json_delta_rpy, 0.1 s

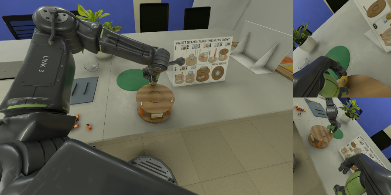R 423 -319 345, -2 -2 -100, 51 86 -3, 36, tips 15 21 125, 23 72 125, 6 73 125, -10 40 66, -22 39 60. L 508 139 130, -1 0 -100, -83 -55 1, 23, tips 16 -27 124, 24 -64 126, 6 -65 125, -10 -41 66, -22 -39 60. Base. Head 20 50. Camera 94 26 511, 60 22 -77, 34 -94 0

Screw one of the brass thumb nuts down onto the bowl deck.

{"right": {"position": {"x": 0.0, "y": -0.4, "z": -0.1}}, "left": {"grip": 0.18, "thumb": {"thumb_x": 0.1, "thumb_y": -2.5, "thumb_z": -1.9}, "index": {"index_x": -0.8, "index_y": 4.8, "index_z": -0.7}, "middle": {"middle_x": 0.0, "middle_y": 5.0, "middle_z": -0.8}}}
